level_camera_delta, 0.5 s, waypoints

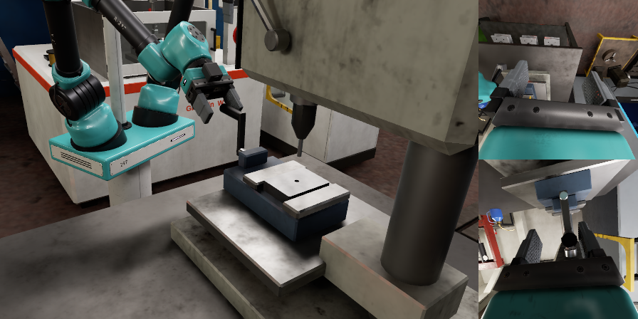R -24 287 832, 48 58 -66, 81 0 58, 64. L 24 138 1168, 0 100 0, 88 0 47, 94. Camera 520, 2 43 90, 100 -5 0

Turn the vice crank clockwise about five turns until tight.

R457463563500500500517 L500500500
